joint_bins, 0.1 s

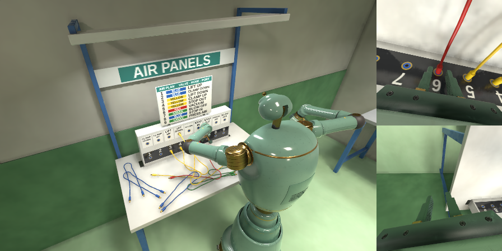R joints 83 116 -86 124 112 -65 10, 327 -496 207, 41 12 -91, -26 97 1, 31. L joints 79 27 -88 82 73 -79 84, 622 139 99, 47 -1 -88, 2 100 0, 31. Torso joints 339. Base. Camera -469 731 1079, 76 -34 -55, -43 -90 -4

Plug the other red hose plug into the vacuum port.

128 128 128 128 128 128 128 72 132 134 128 148 134 112 150 73 128 128 128 128
